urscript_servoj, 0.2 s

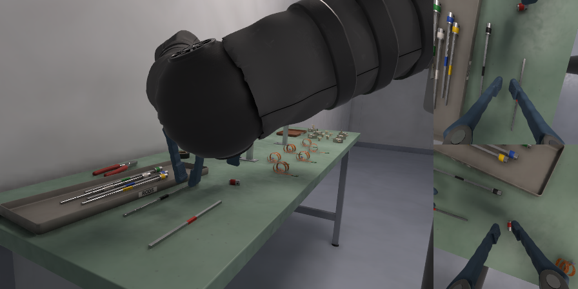R joints 66 35 -76 110 95 -105 78, 520 -92 880, 22 10 -97, 45 -89 1, 28. L joints 57 34 -61 100 104 -110 -1, 537 110 873, 7 -22 -97, -100 4 -8, 17. Camera 189 665 1067, 44 -88 -18, -89 -46 4
servoj([1.1508, 0.6033, -1.3219, 1.9204, 1.6517, -1.8364, 1.3600]) # right
rq_move(197) # right
servoj([0.9960, 0.5905, -1.0641, 1.7497, 1.8082, -1.9113, -0.0106]) # left
rq_move(220) # left

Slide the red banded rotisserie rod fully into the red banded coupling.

servoj([1.1239, 0.6100, -1.3474, 1.9253, 1.5709, -1.8247, 1.5540]) # right
servoj([0.9698, 0.6432, -1.1001, 1.8249, 1.8602, -1.9221, 0.0588]) # left
